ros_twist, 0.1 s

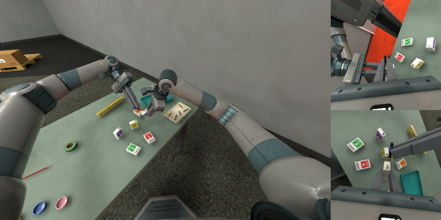R 582 59 144, 19 40 -90, 95 17 28, 21. L 570 115 210, -65 -47 -60, 9 73 -67, 6. Camera 138 -5 611, 70 -5 -71, -7 -100 0

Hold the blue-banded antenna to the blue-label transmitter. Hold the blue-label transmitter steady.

right_twist: {linear: {x: 0.000, y: 0.000, z: 0.000}, angular: {x: 0.00, y: 0.00, z: 0.00}}
right_gripper: {position: 0.001}
left_twist: {linear: {x: 0.004, y: -0.014, z: -0.021}, angular: {x: 0.00, y: 0.00, z: 0.00}}
left_gripper: {position: 0.000}
